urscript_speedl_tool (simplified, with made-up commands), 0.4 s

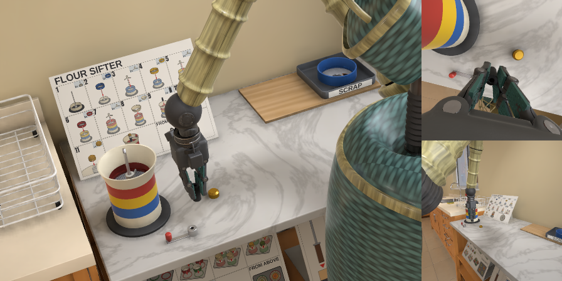R -161 1114 1357, 0 100 1, 93 0 38, 17. Camera 1208, -6 58 81, 99 11 0

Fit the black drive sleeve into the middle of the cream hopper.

speedl(in_tool([0.022, -0.035, -0.216, 0.00, 0.00, 0.00]), a=5)
rq_move(227)
